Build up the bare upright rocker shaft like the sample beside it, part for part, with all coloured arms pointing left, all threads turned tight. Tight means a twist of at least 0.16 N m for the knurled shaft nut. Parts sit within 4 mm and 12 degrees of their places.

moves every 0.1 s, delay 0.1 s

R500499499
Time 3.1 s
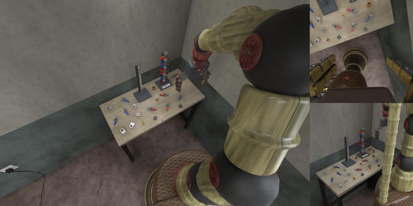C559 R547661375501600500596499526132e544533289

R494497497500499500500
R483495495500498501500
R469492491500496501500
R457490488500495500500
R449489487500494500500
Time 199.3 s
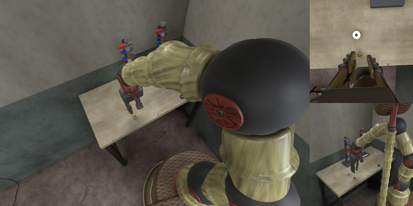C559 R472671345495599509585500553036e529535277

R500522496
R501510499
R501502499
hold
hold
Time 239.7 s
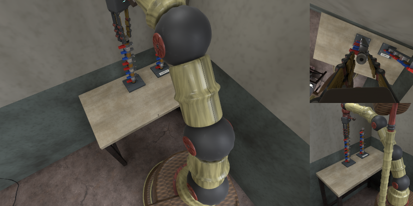C559 R464607406500600500547500588037e514546314

R501498500501440500500
R501498500500440500500
R502498499500441500500
R502499498501441500477
R501498498501440501500
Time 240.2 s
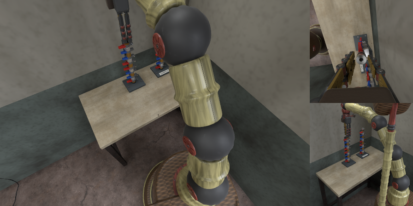C559 R464606406500600500448501586037e514546315

R501498499501443501500
R501498500500463500500
R502499500500485500500
R501498499
hold
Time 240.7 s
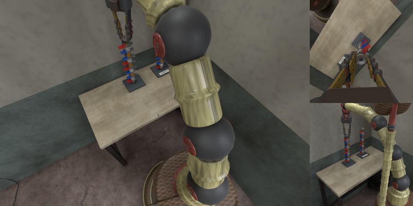C559 R464606406500600500404500528028e514546314

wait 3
R502498498
hold
hold
R502498498500523500500
R501498498499546500500
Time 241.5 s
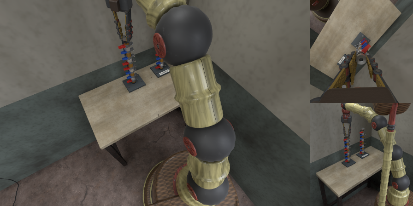C559 R464606406500600500404500529027e514545314

R501498498499559500500
R501498498499560500500
R501498498499560500500
R501498498499560500500
R501498498499561500500
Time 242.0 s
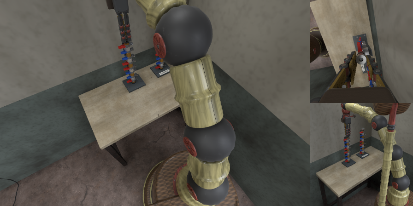C559 R464607406500600500472500596027e514545313

R501498498499561500500
R501498498499560500500
R501498498499560500500
R501498498499561501500
R501498498499561501500
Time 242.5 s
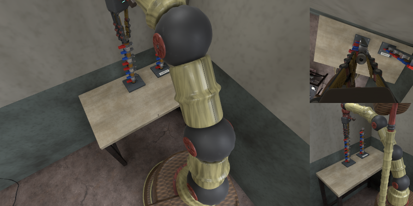C559 R464607406501600501568499573027e514545313

R501498498499561501500
R501498498499560501500
R500498498499560501500
R500498498499560501500
R500498498499561501500
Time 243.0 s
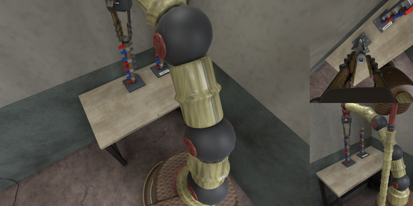C559 R464607406500600501598500478027e514545313

R500498499499561501500
R500498499499561500500
R501498499499560500500
R501498499500560500500
R501498499500557500510
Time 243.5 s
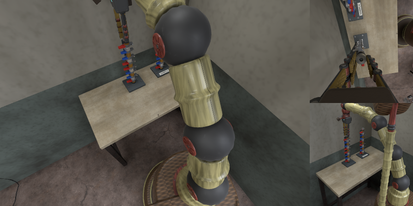C559 R464607406500600500531500405027e514546314

R501498499500538500500
R501498499500517501500
hold
hold
R501498499500500500500
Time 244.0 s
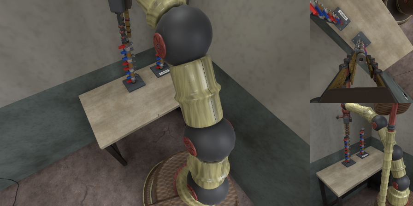C559 R464607406500600500486500401031e514545314

hold
hold
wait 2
R502498499500477500500
R502498499500454500500
R501498499501441500500
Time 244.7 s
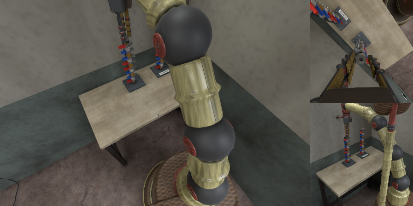C559 R464607406500600500496500400037e514546314

R501499499501440500500
R501498498501440500500
R502498499500440500500
R502498499500440500500
R502499500500440501500
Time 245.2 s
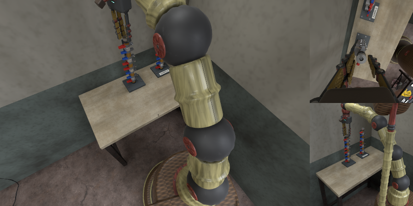C559 R464606406500600500583500445037e514545314

R501499499500440501500
R501498499501440500500
R501498499501440500500
R501498499501440500500
R502499499500440500500
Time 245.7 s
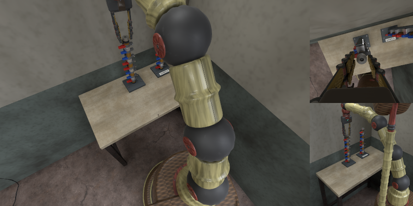C559 R464607406500600500590500544037e514546314

R502499499501440500500
R502498499501440501500
R501497499501441501500
R501498499500441500500
R501499499500440500500
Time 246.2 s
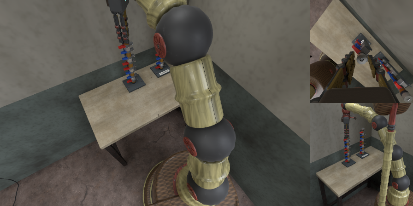C559 R464606406499600500508500600037e514545314

R501499499501440500500
R502498499501440500477
R502498499501440500500
R501498499500444500500
R501499499500463501500
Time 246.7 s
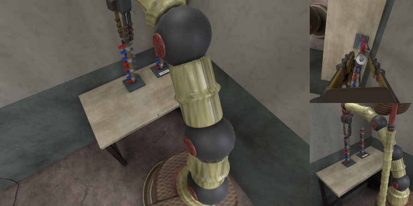C559 R464607406500600500418500558037e514546314

R501498499500484501500
hold
hold
R501498499500523500500
R501498499500546500500
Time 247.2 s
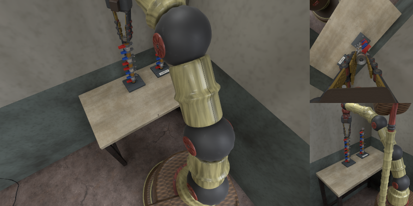C559 R464607406500600500404500528027e514546314

R502498499500559500500
R502498499500560500500
R502498499499560500500
R502498499499560500500
R502498498499560500500
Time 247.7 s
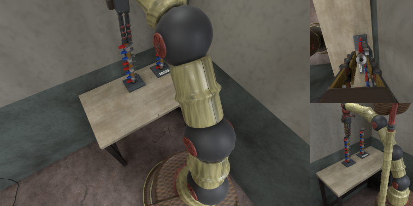C559 R464607406500600500463500593027e514545314

R502498498499560500500
R502498498499560500500
R502498498499560500500
R502498498498560500500
R502498498498560500500
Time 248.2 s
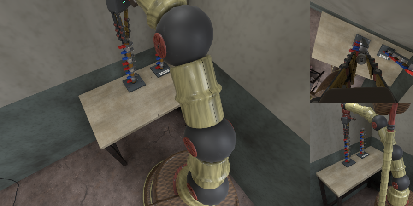C559 R464607406500600501561499579027e514545313

R502498498498560500500
R502498497499559500500
R502498497499559500500
R501498497499560501500
R501498497499560501500
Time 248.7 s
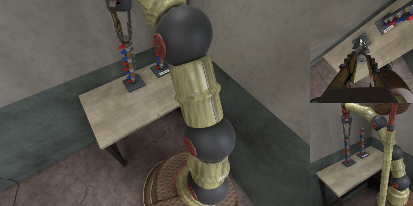C559 R464607406500600501599500488027e514545313

R501498497499560500500
R501498497499560500500
R501498498499560501500
R501498498499560501500
R501498498499556500510
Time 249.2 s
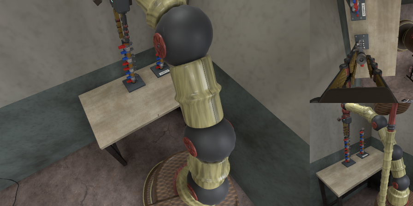C559 R464607406500600501540500408027e514545313

R500498498499538500500
R500498498499517500500
hold
hold
hold
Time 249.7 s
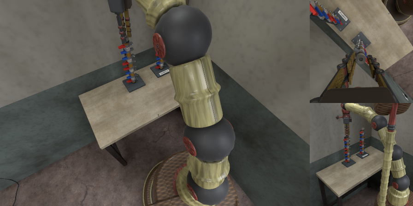C559 R464607406500600500486500401037e514546314

hold
hold
hold
hold
R502499499501477501500
R502499499501454501500
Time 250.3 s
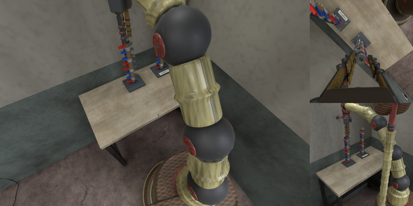C559 R464607406500600500488500401037e514546314

R502498499501441500500
R501498499500440500500
R501499499500440500500
R501499499500440500500
R502498499501440500500
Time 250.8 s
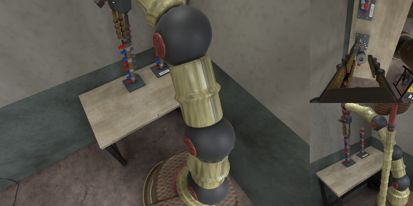C559 R464607406500600500577500437037e514546314

R501497499501440501500
R502498499501440501500
R502498499500440500500
R501499499500440500500
R500499500501440500500
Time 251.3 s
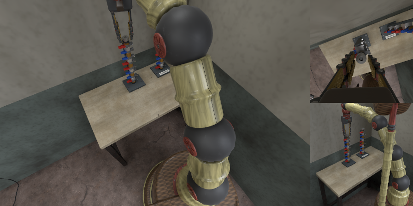C559 R464607406500600500594500535037e514545314

R501499499501440500500
R502497499501440500500
R502498499500441500500
R502498499500441501500
R501499499501440501500
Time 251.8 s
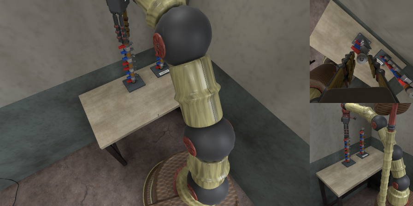C559 R464607406500600500519500598037e514546314

R501498499501440501500
R501498499501440500500
R501498499501440500478
R501499499501440500500
R502498499501444500500
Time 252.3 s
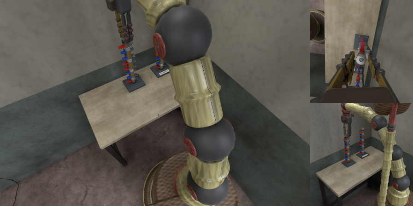C559 R464607406500600500425500566037e514546314

R502498499500463500500
hold
R502498498500497500500
hold
hold
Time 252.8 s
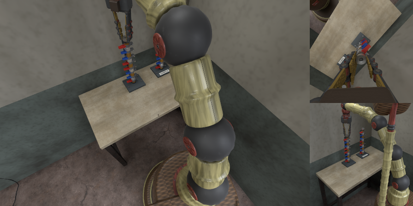C559 R464607406500600500404500527027e514546314

R502498499500523500500
R502498499499546500500
R502498499499559500500
R502499499499560500500
R502499498499560500500
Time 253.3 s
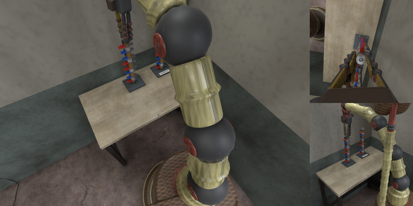C559 R464607406500600500436500577027e514546314

R502499498499560500500
R501499498499559500500
R501499498499559500500
R501499498499559500500
R501499498498560500500
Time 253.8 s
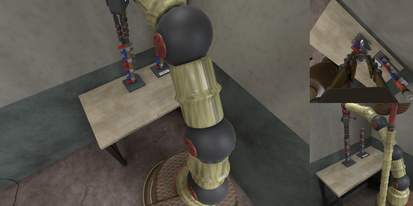C559 R464607406500600501532499595027e514545313

R501499498498560500500
R501499498499560501500
R501498498499559501500
R501498498499559501500
R501498498499559501500
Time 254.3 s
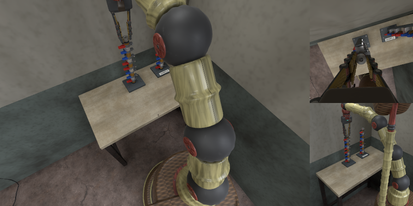C559 R464607406500600500598500522027e514545314

R500498498499558500500
R500498498499548500500
R500498498500537501500
R500498498500531501500
R500498498500529501500
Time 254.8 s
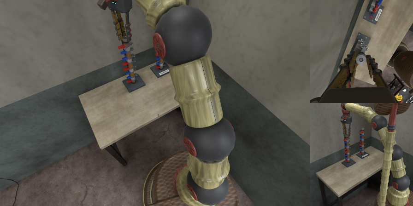C559 R464607406500600500582500443027e514546314

R500498499500529501500
R500498499500529500500
R500498499499529500500
R500498499499527501500
R500498499500518501500
